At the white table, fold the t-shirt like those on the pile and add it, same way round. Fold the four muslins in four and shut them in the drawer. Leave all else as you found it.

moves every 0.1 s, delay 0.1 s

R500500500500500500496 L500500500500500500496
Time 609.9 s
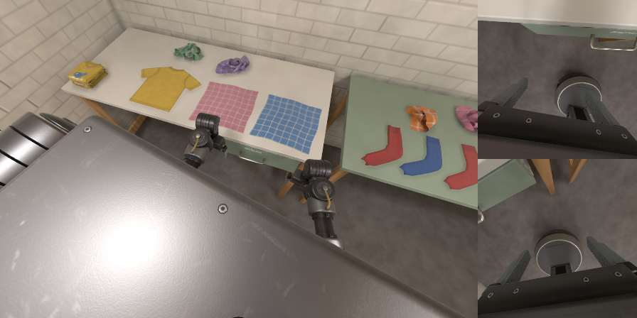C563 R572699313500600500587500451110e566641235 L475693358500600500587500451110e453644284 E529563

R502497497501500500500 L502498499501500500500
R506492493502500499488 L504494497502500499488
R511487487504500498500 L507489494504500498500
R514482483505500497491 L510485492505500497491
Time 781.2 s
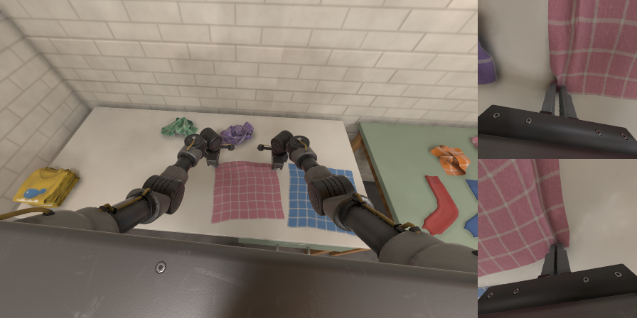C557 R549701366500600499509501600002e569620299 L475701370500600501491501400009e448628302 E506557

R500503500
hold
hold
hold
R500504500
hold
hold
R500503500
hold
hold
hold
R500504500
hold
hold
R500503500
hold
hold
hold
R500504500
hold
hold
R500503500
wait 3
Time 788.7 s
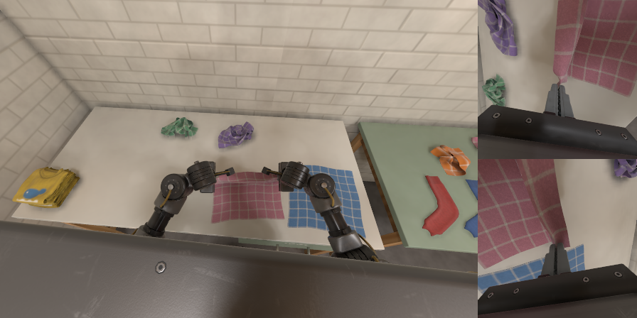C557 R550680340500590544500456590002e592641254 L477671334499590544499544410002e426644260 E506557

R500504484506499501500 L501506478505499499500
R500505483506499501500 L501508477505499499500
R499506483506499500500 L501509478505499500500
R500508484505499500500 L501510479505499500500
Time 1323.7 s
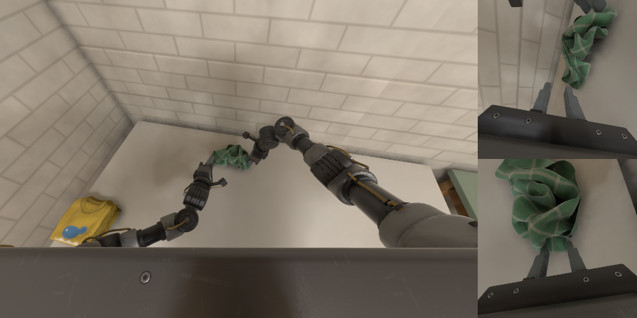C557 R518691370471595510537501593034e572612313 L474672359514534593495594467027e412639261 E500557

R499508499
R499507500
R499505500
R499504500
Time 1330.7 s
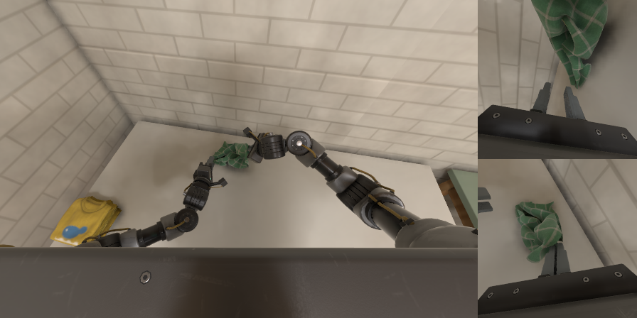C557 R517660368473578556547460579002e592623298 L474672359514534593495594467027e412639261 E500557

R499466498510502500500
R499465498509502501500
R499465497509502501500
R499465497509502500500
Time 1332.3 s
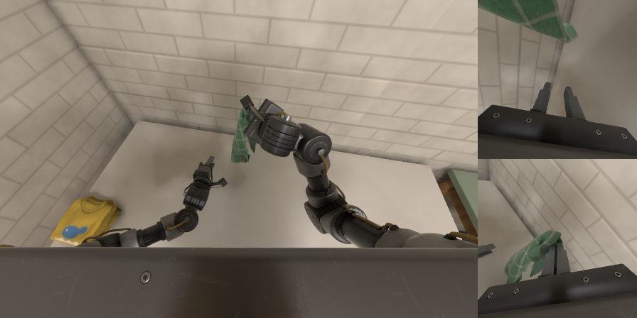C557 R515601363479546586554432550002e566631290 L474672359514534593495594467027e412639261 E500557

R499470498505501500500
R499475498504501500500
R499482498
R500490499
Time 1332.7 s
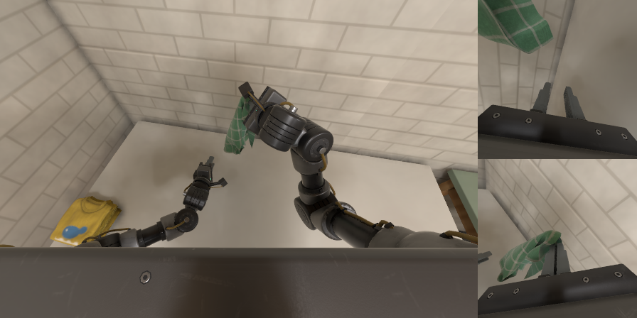C557 R515590362480542589555430546002e560629292 L474672359514534593495594467027e412639261 E500557

R500496500501500500500
hold
hold
hold
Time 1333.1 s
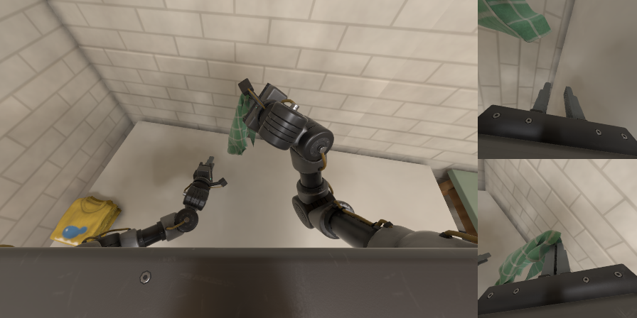C557 R515589362480541589555430545002e559629293 L474672359514534593495594467027e412639261 E500557

R500500499
hold
hold
hold
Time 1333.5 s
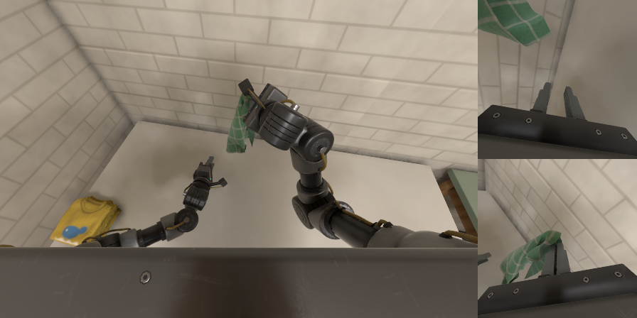C557 R515589362479541589555430545002e559629293 L474672359514534593495594467027e412639261 E500557

hold
hold
R500500500
hold
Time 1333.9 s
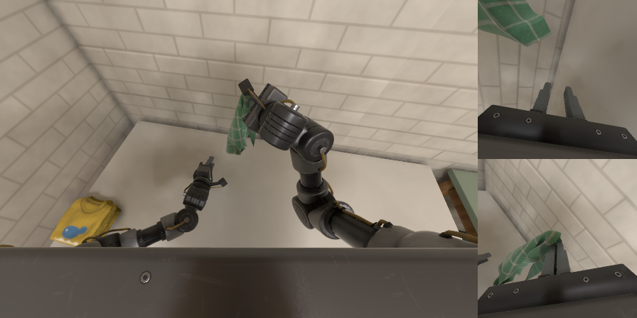C557 R515590362479541589555430545002e559629293 L474672359514534593495594467027e412639261 E500557

hold
hold
hold
hold
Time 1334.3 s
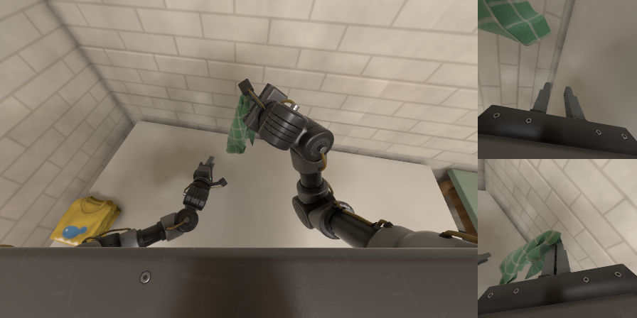C557 R515590362479541589555430545002e559629293 L474672359514534593495594467027e412639261 E500557

hold
hold
hold
hold
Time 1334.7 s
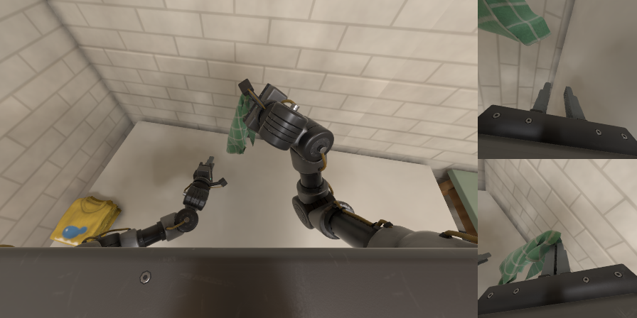C557 R515590362479541589555430545002e559629293 L474672359514534593495594467027e412639261 E500557

hold
hold
hold
hold
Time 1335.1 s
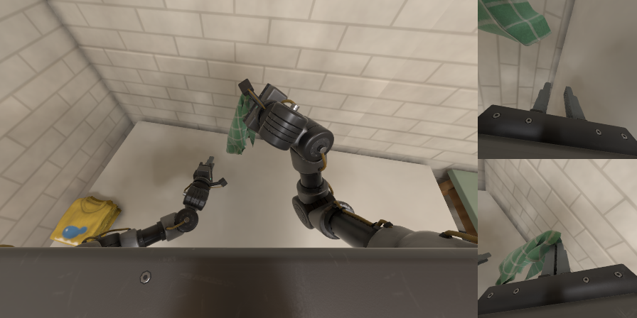C557 R515590362479541589555430545002e559629293 L474672359514534593495594467027e412639261 E500557

hold
hold
hold
hold
hold
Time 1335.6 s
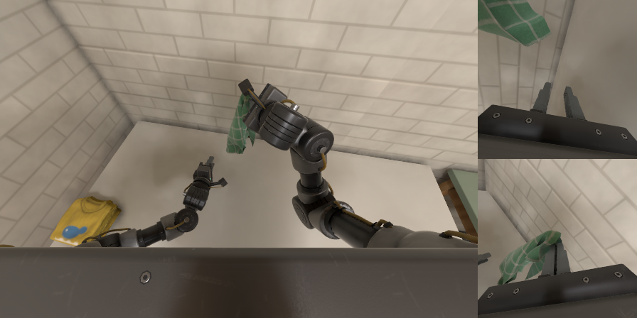C557 R515590362479541589555430545002e559629293 L474672359514534593495594467027e412639261 E500557

hold
hold
R499500501500501500500 L500497498500499498500
R498500503 L500494496500498494500
R497499504500502500500 L500492493499497491500
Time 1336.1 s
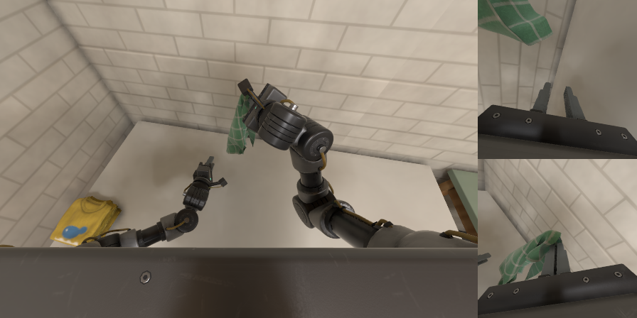C557 R514590362480541589555430545002e560628294 L474670358514533593499594467027e412640260 E500557

R496500505500503500500 L501490492499496488500
R495499506500503500500 L501488491499494486500
R495500506500503500500 L502487491499494485500
R495500506500503501500 L504487491499494485500
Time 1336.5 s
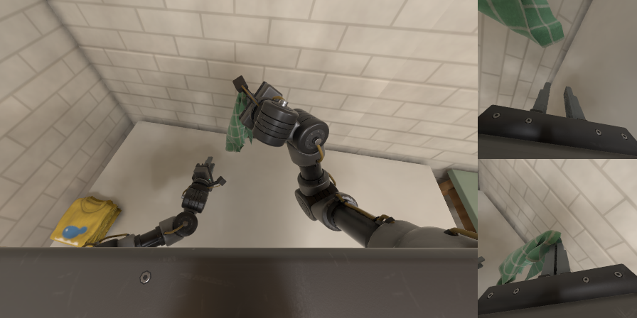C557 R512589365484541590557430542002e562625299 L475666355513532594519592465027e413641256 E500557

R495500506500503500500 L504486492500494485500
R494499507500503500500 L504487492500494485500
R494500506500503500500 L505487493499494485500
R495500506500503500500 L505488494499494485500
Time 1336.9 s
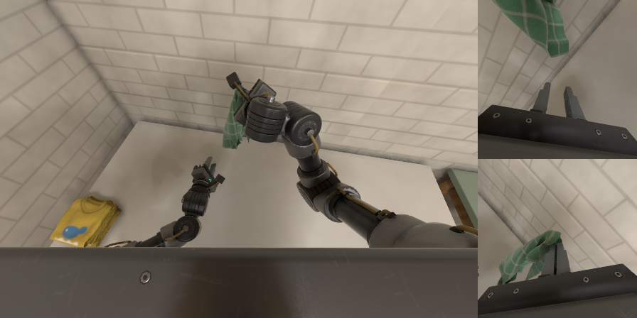C557 R510589367488541590559430540002e563621303 L476661352512530594539586467027e415642253 E500557

R495500506500503500500 L505487494499494485500
R495500506500503500500 L507487494499495485500
R494499506500503500500 L507488495499494485500
R494500506500503500500 L507488496500494485500e513503497
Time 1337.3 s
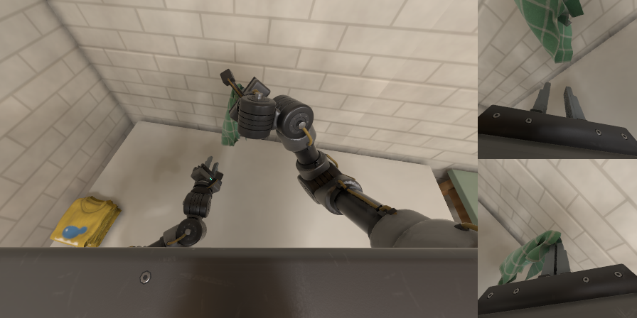C557 R508590370492541591561430537002e563617307 L479656349511530595559574470027e419643249 E500557

R494499506500503500500 L508488497500494485500
R495500506500503500500 L509488497499494485500
R494499506500503500500 L510488498499494485500
R494500505500503500500 L510489498499494486500
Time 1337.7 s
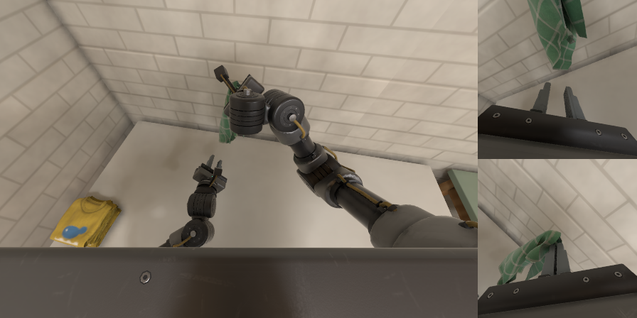C557 R505589373496541591562430534002e562612312 L483650348509528596579557476027e428645247 E500557

R494500505500503500500 L511489498499495485500
R494500506500503500500 L512488498499495485500
R494499506500503500500 L512488499500494485500
R494499505500503500500 L513489500499494485500
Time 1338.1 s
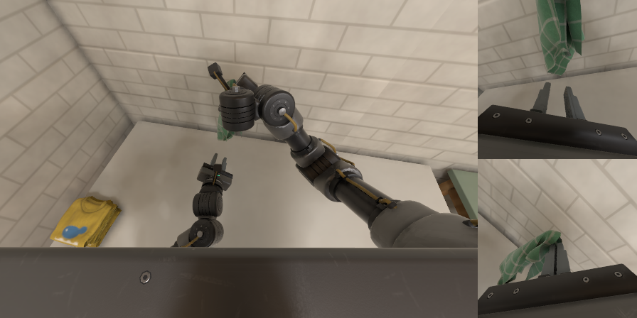C557 R503589375500541591564430532002e561609314 L487646347508528596589541481027e434646245 E500557

R495500505501503500500 L514490500499494485500
R495500506501504500500 L515489501499494485500
R494500506500504500500 L515489501499494485500
R494499505500503501500 L515490502499495486500
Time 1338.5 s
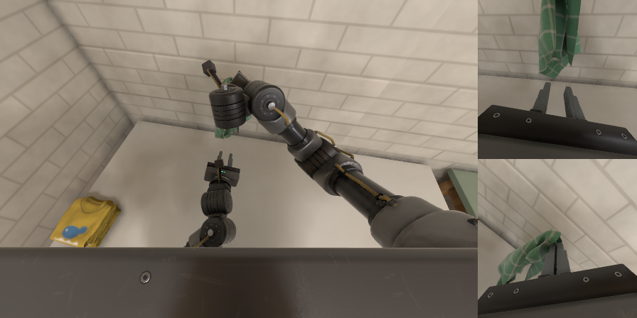C557 R500589378505541591565429528002e558604318 L493641348505528596598517490027e447646244 E500557

R495500504500502501500 L514491502500495488500
R496500503500502500500 L511492502500496490500
R497500502 L508495501499497492500e512498503
R498499501500501500500 L505497500
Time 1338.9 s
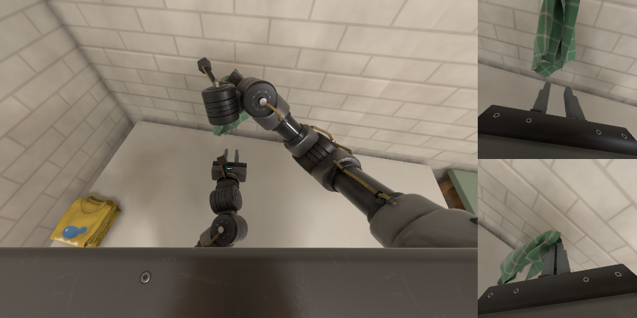C557 R498589379508541591566430526002e557601319 L498638349503528596600502496027e455645244 E500557

hold
R499500500 L500500500
hold
hold
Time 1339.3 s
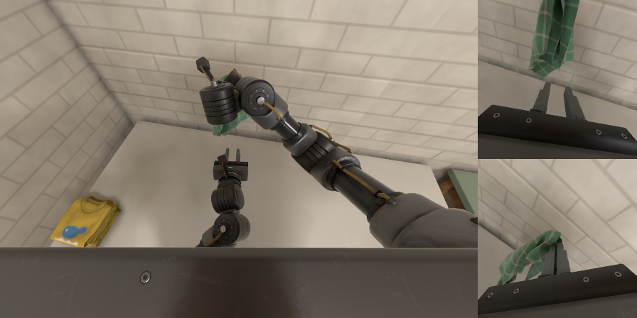C557 R498589379508541591566430526002e556601319 L499638349503528596600501496027e456645245 E500557

hold
hold
hold
hold
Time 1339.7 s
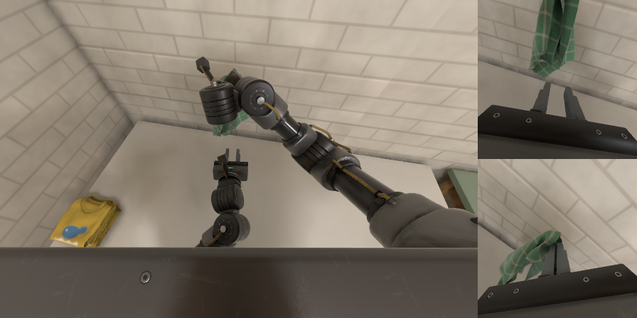C557 R498589379508541591566430526002e556601319 L499638349503528596600501496027e455645245 E500557

hold
hold
hold
hold
hold
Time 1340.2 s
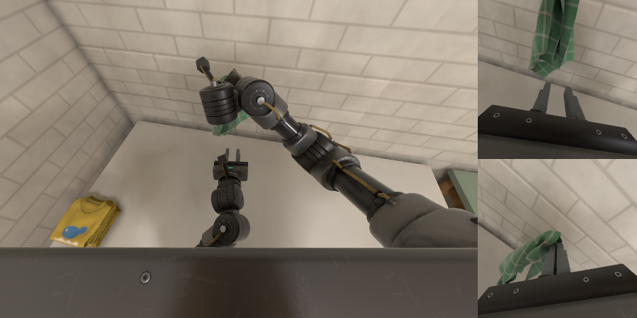C557 R498589379508541591566430526002e556601319 L499638349503528596600501496027e455645245 E500557

hold
hold
L501500503
L501500507501499499500
L502500511
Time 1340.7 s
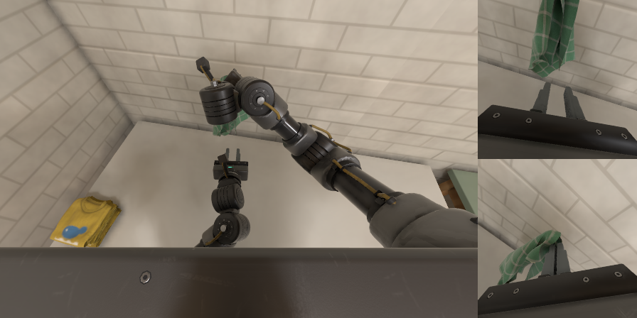C557 R498589379508541591566430526002e556601319 L499638350503528596600500497027e456645246 E500557

L503500514500499500497
L503500516500499500500
L503500517
L503500517501499500500e499497520
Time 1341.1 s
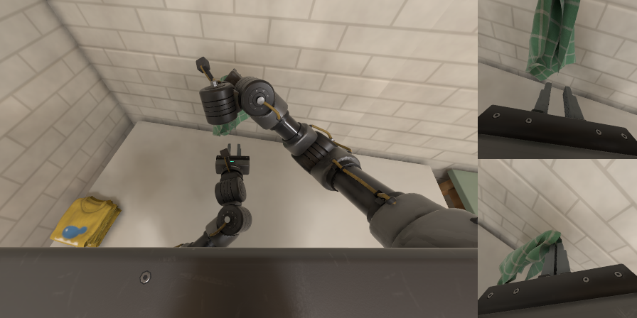C557 R498589379508541591566430526002e556601319 L500638355502527596600500498024e457644249 E500557

L503500517501499500500e498497521
L502501517e499497518
L502501517500499500497e499497519
L502501517500499500500e499496518
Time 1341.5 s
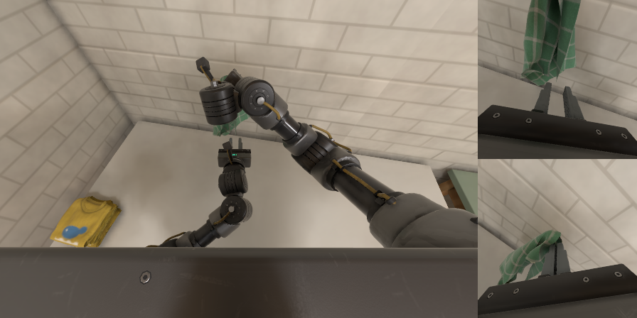C557 R498590379508541591566430526002e557601319 L501638363501526597600500499021e457643257 E500557

L501501517e500496517
L501502517500499499500e498496517
L501502517e498496517
L501503517e498496514
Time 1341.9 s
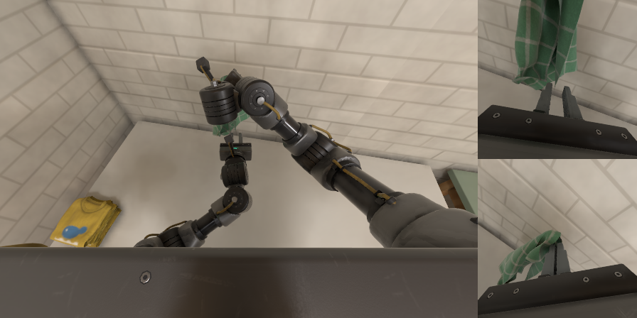C557 R498589379508541591566430526002e556601319 L502639371499526597600499501021e457640267 E500557

L500504516
L500504515
L500504514
L499504512
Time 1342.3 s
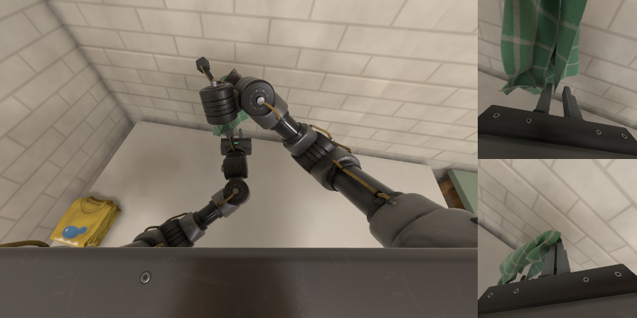C557 R498589379508541591566430526002e556601319 L502641378499526597600499501021e457639271 E500557

L499503508
L500501504
L500500501
hold
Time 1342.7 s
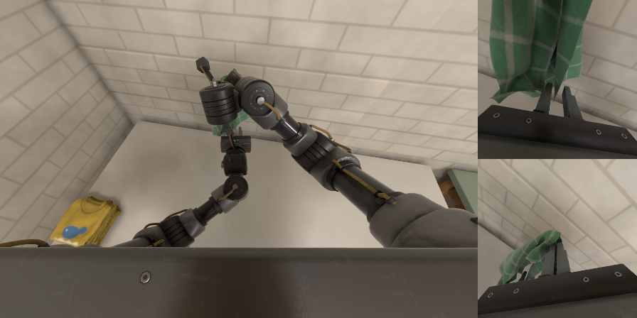C557 R498589379508541591566430526002e556601319 L502642380499526597600499501021e457638272 E500557

hold
L500500500
L500500501501500501489
L499500501
L499500501500501501479
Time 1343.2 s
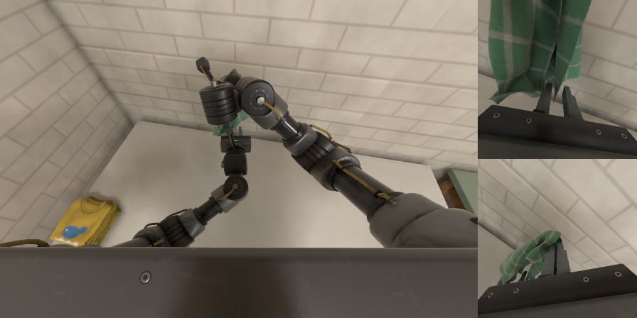C557 R498589379508541591566430526002e556601319 L501641380499525597600500501021e457638273 E500557

L499500500500501500500
hold
hold
hold
